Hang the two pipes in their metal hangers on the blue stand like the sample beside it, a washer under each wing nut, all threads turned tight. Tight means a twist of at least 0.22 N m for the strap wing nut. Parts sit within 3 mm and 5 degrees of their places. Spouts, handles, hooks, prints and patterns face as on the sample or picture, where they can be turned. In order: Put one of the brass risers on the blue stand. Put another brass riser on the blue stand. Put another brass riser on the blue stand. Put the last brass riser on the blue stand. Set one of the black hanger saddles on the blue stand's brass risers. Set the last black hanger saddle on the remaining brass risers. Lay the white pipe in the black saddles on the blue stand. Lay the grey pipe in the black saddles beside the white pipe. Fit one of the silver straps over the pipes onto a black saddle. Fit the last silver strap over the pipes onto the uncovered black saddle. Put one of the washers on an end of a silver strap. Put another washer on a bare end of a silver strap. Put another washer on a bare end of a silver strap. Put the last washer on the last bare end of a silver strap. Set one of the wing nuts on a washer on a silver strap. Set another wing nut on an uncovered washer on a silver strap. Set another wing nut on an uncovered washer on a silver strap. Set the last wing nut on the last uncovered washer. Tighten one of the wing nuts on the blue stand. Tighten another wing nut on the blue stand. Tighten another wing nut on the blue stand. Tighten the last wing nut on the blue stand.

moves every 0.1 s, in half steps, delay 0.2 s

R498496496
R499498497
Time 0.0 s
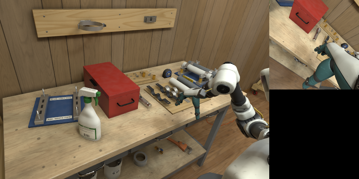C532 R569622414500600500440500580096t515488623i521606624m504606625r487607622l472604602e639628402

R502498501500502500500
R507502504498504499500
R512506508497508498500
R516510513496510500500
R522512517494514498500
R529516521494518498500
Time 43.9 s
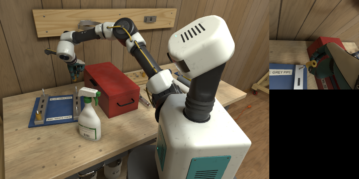C532 R421628480498600501514499599012t515531624i523560625m506558625r490543556l478542551e494548443

R504506498
hold
hold
hold
R504500498501500498500
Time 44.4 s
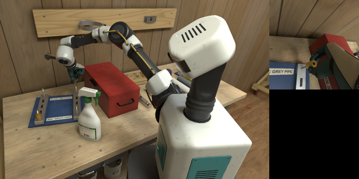C532 R421633481500600500514500599012t515531624i523560625m506558625r490543556l478542551e490552442

R507502497499500497500
R507506497499500494500
R505508496
R504512498499500497500
R502514497
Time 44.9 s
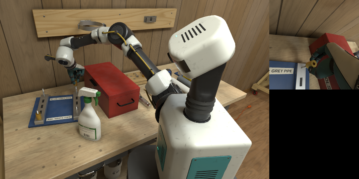C532 R421635481503600499514500599012t515531624i523560625m506558625r490543556l478542551e489553442

R504524498
R504536498
R504544498
R502544497
R502534497
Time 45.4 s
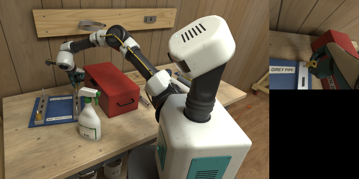C532 R422642481503600499514500599012t515531624i523560625m506558625r490543556l478542551e487555442

R502524497
R504512498
hold
hold
Rt500510497i499494498m500495497
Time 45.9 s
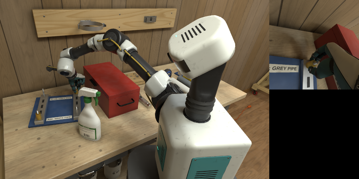C532 R422649480503600499514500599012t515531624i523560625m506558625r490543556l478542551e484559441

Rt499500500i500499500m500500501
Rt500498500i500502500m500502500
Rt500496500i500504500m500504500
Rt500491500i500510500m500513500r500499502l500499501
Ri500511500m500514500r500497503l500500503
Rt500496500i500506500m500508500r500498506l500499504
Rt500500499m500501500r500499504l501497504
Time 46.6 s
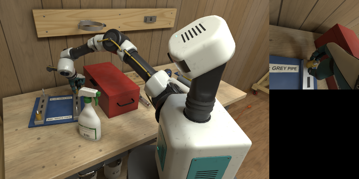C532 R422649480503600499514500599023t515526625i524565625m506564625r490543556l478542551e484559441

R503486499t500501500l501498505
R503470499t500501500r500500502
R502444497502498501500t500499500i500501500m500501500r500500502
R504416491502494504500r500500502l500500502
R506396480506484509500r500500502l500500501
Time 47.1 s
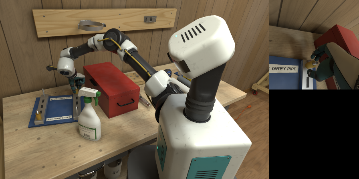C532 R422647481503600499514500599034t515522624i524571625m506571625r490540562l479539558e485558441

R507384467512470518500r500500502
R509388456518458524500
R510398447526448526500r500500501
R510418447527448525500
R506436449528452523500
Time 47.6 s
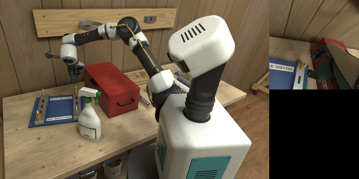C532 R422624476492600506497493600036t515521624i524572625m506572625r490540565l478539560e500546446

R504452460524462518500
R503468469518472512500
R501480479512484508500
hold
hold
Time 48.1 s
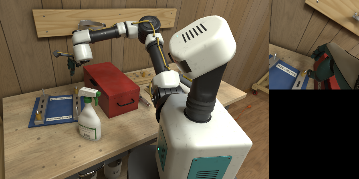C532 R423610466471594520465470589036t515521624i524572625m506572625r490540566l478539560e519547454

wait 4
R501498498
hold
hold
hold
B498499497
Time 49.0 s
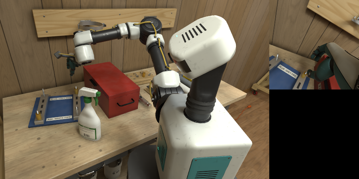C532 R422609465469593522463467587036t515521624i524572625m506572625r490540566l478539560e520548454

B493495489
B486490478
B478485466
R511496505 B472481456
B467478449
B464477445
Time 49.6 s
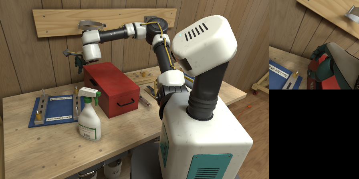C532 R434609476471593524468467589036t515521624i524572625m506572625r490540566l478539560e532549461

B463476443
B465477446
B468479450
B473483457
B479486467
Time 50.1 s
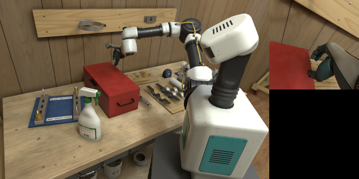C532 R482609509475593528486468594036t515521624i524572625m506572625r490540566l478539560e573548474

B486491479
B494496490
hold
hold
hold
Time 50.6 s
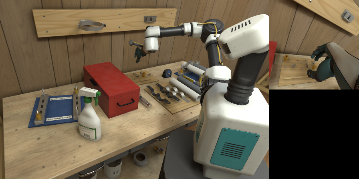C532 R511609522478593531496468595036t515521624i524572625m506572625r490540566l478539560e596548477

hold
hold
hold
hold
hold
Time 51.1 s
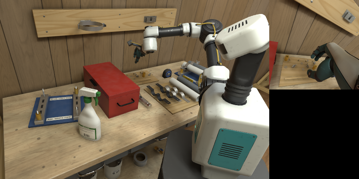C532 R509609522479593531496468595036t515521624i524572625m506572625r490540566l478539560e596548478

hold
hold
R507500514496506500500
R517506537489512498500
R528520568482520495500
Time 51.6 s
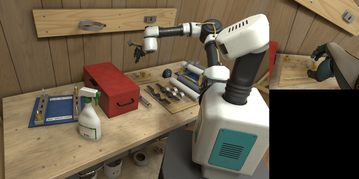C532 R509609522479593531496467594036t515521624i524572625m506572625r490540566l478539560e596548477

R539538591475528494500
R545556607472534492500
R547568611472536489500
R542574601474534488500
R538576589479532489500
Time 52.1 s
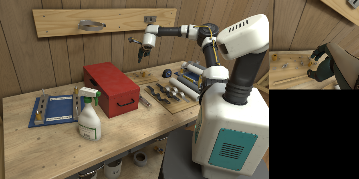C532 R517617538487597519513483598036t515521624i524572625m506572625r490540566l478539560e594554481

R532580575485526490500
R528588563488522492500
R521584545492514495500
R514568526495508497500
R507542507498504499500
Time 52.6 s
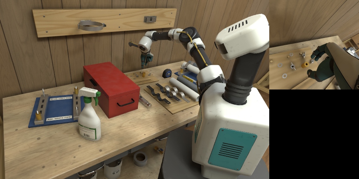C532 R526637559499600502535498593036t515521624i524572625m506572625r490540566l478539560e574562483

R504518498
hold
hold
hold
hold
